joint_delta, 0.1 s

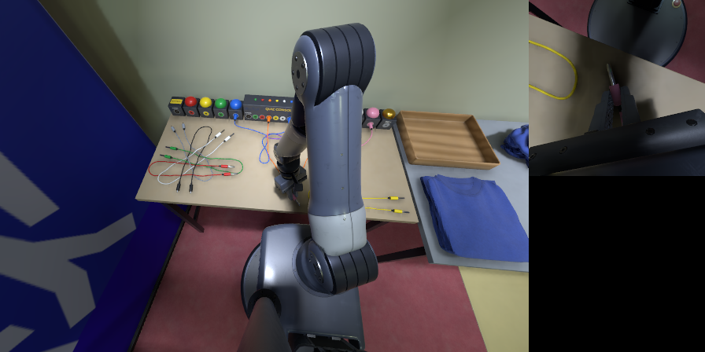R joints -21 46 114 -9 39 171, 309 73 15, -26 -21 -94, -62 79 -1, 14. Torso joints 498. Base. Head 5 62. Camera 4 161 729, 47 4 -88, 9 -100 0

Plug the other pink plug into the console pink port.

R500505499491496509486 B500500500
